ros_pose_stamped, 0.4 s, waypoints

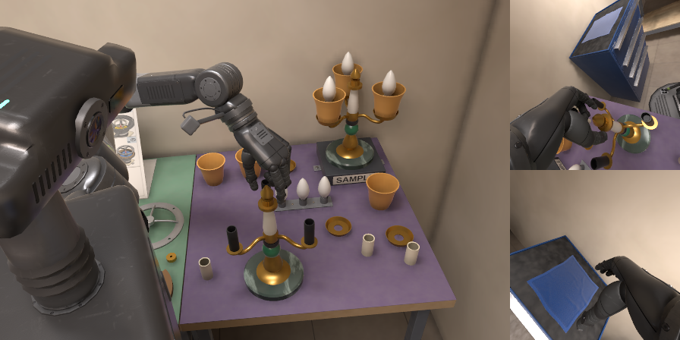R 338 -518 510, 0 0 -100, 100 0 0, 96, tips 15 -12 123, 21 106 124, 4 106 125, -13 107 122, -28 104 102. L 298 272 267, 0 0 -100, -50 87 0, 32, tips 15 -16 126, 17 -81 128, 5 -45 89, -10 -40 66, -21 -40 58. Base. Camera 91 -308 811, 24 74 -62, 93 -37 -8
right_pose: {position: {x: 0.3379, y: -0.5180, z: 0.5103}, orientation: {x: 0.707, y: 0.707, z: 0.002, w: 0.001}}
right_gripper: {position: 0.0960}
right_thumb: {thumb_x: 0.0149, thumb_y: -0.0120, thumb_z: 0.1231}
right_index: {index_x: 0.0211, index_y: 0.1057, index_z: 0.1242}
right_middle: {middle_x: 0.0039, middle_y: 0.1063, middle_z: 0.1253}
right_ring: {ring_x: -0.0126, ring_y: 0.1067, ring_z: 0.1216}
right_little: {little_x: -0.0282, little_y: 0.1044, little_z: 0.1022}
left_pose: {position: {x: 0.2978, y: 0.2718, z: 0.2670}, orientation: {x: -0.257, y: 0.966, z: 0.001, w: 0.001}}
left_gripper: {position: 0.0322}
left_thumb: {thumb_x: 0.0146, thumb_y: -0.0157, thumb_z: 0.1260}
left_index: {index_x: 0.0170, index_y: -0.0812, index_z: 0.1277}
left_middle: {middle_x: 0.0055, middle_y: -0.0447, middle_z: 0.0885}
left_ring: {ring_x: -0.0096, ring_y: -0.0404, ring_z: 0.0656}
left_little: {little_x: -0.0214, little_y: -0.0401, little_z: 0.0577}
base: {forward: 0.0000, left: 0.0000, turn_left: 0.000}

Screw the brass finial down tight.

right_pose: {position: {x: 0.3377, y: -0.5180, z: 0.5104}, orientation: {x: 0.707, y: 0.707, z: 0.002, w: 0.001}}
left_pose: {position: {x: 0.2977, y: 0.2718, z: 0.2670}, orientation: {x: -0.257, y: 0.966, z: 0.001, w: 0.001}}
left_gripper: {position: 0.0960}
left_thumb: {thumb_x: 0.0150, thumb_y: 0.0121, thumb_z: 0.1235}
left_index: {index_x: 0.0230, index_y: -0.1062, index_z: 0.1247}
left_middle: {middle_x: 0.0064, middle_y: -0.1001, middle_z: 0.1255}
left_ring: {ring_x: -0.0097, ring_y: -0.0400, ring_z: 0.0653}
left_little: {little_x: -0.0213, little_y: -0.0393, little_z: 0.0584}
base: {forward: 0.0001, left: 0.0000, turn_left: 0.000}
